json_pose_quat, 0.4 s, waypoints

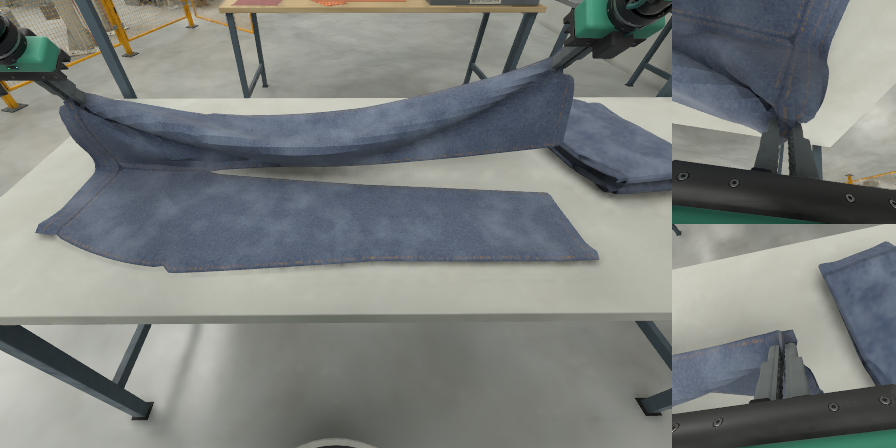R 730 -409 1050, 67 1 -74, 1 -100 -1, 4. L 725 510 987, 53 0 -85, 0 100 0, 10. Base. Head 0 46. Camera 136 0 1240, 69 0 -72, 0 -100 0
{"right": {"position": [0.730, -0.409, 1.050], "rotation": [0.004, -0.934, -0.001, -0.357], "gripper": 0.004}, "left": {"position": [0.725, 0.510, 0.987], "rotation": [0.275, -0.002, 0.961, 0.000], "gripper": 0.010}, "base": [0.000, 0.000, 0.000], "head": [0.000, 0.800]}

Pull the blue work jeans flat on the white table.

{"right": {"position": [0.706, -0.412, 1.036], "rotation": [0.004, -0.914, -0.002, -0.405], "gripper": 0.002}, "left": {"position": [0.707, 0.514, 0.986], "rotation": [0.308, -0.004, 0.951, 0.001], "gripper": 0.005}}
